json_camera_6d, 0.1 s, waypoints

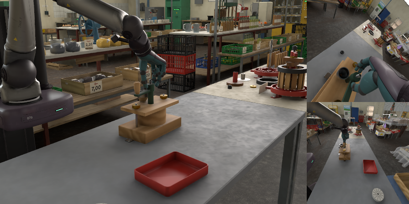R -10 -66 1154, 1 96 28, 61 -23 76, 37, tips 15 21 124, 24 73 126, 6 73 125, -10 40 66, -21 39 59. Base. Camera 446, -1 -96 -28
{"arm": {"position": [-0.010, -0.066, 1.154], "rotation": [-0.792, -0.163, 0.588, 0.610, -0.226, 0.759], "gripper": 0.037, "thumb": [0.015, 0.021, 0.124], "index": [0.024, 0.073, 0.126], "middle": [0.006, 0.073, 0.125], "ring": [-0.010, 0.040, 0.066], "little": [-0.021, 0.039, 0.059]}, "base": [0.000, 0.000, 0.000]}

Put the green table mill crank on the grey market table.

{"arm": {"position": [-0.010, -0.066, 1.155], "rotation": [-0.797, -0.158, 0.583, 0.603, -0.228, 0.764], "gripper": 0.029, "thumb": [0.015, 0.024, 0.124], "index": [0.024, 0.067, 0.126], "middle": [0.006, 0.068, 0.125], "ring": [-0.010, 0.040, 0.065], "little": [-0.021, 0.039, 0.059]}, "base": [0.000, 0.000, 0.000]}
